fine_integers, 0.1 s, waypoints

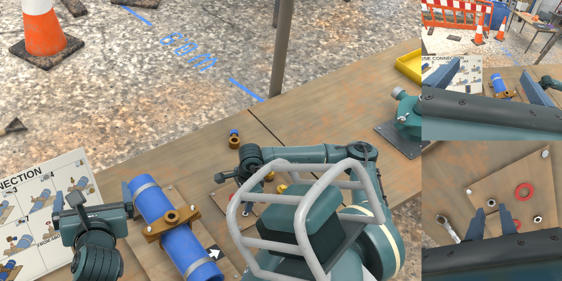R 436 -178 61, 0 -1 -100, 98 -22 0, 26. L 330 291 535, 90 -33 -29, -35 -94 -1, 110. Base. Camera -317 457 1327, 58 -39 -71, -54 -84 2
43639,-17833,6139,24484,19620,-51,2637,33008,29123,53456,23374,-4307,17363,11000,0,0,0

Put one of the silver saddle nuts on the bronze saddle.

43593,-17798,4669,24524,19500,-84,2637,33007,29125,53459,23372,-4307,17364,11000,9,-2,2
